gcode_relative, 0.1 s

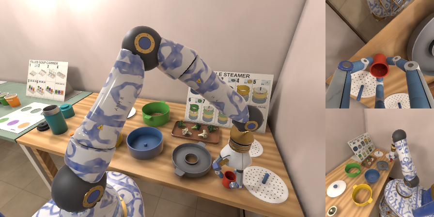R 317 -354 42, -1 1 -100, 94 34 0, 35, tips 0 -26 146, 22 13 146, -22 13 146. Base. Camera -88 -261 540, 81 29 -51, 32 -95 -3

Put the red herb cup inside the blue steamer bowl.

G91 G1 X2.3 Y10.4 Z14.6 A0.0 B0.0 C0.0 S20.3
